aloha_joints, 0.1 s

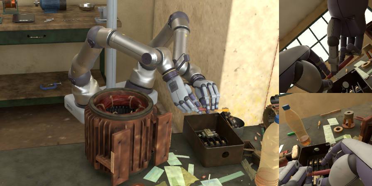R joints -14 38 67 149 -36 -96, 690 -39 160, 32 62 -72, 75 -63 -21, 13, tips 17 26 137, 25 75 138, 6 35 93, -11 29 85. L joints -25 40 96 13 -37 -29, 705 7 153, 73 -24 -64, -60 23 -76, 9, tips 17 -39 137, 23 -63 139, 5 -64 138, -13 -61 134. Camera 1674 -1021 885, -73 52 -44, 56 83 4
[-0.432, 0.694, 1.671, 0.221, -0.640, -0.509, 0.08, 0.017, -0.039, 0.137, 0.023, -0.063, 0.139, 0.005, -0.064, 0.138, -0.013, -0.061, 0.134, -0.251, 0.670, 1.170, 2.596, -0.621, -1.669, 0.12, 0.017, 0.026, 0.137, 0.025, 0.075, 0.138, 0.006, 0.035, 0.093, -0.011, 0.029, 0.085]

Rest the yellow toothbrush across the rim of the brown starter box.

[-0.432, 0.694, 1.671, 0.221, -0.640, -0.509, 0.00, 0.018, -0.049, 0.134, 0.023, -0.058, 0.137, 0.005, -0.062, 0.137, -0.013, -0.060, 0.134, -0.251, 0.670, 1.170, 2.596, -0.621, -1.669, 0.13, 0.016, 0.026, 0.137, 0.025, 0.076, 0.138, 0.005, 0.036, 0.099, -0.011, 0.030, 0.087]
